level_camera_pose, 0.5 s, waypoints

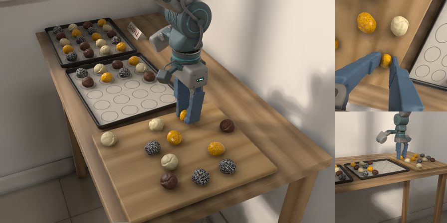R 40 526 711, -1 100 -1, -48 0 87, 27. Camera 555, 0 59 80, 100 0 0
R510631428499600499452500587027

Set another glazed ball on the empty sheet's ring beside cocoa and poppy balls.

R507620432499600499452500587023
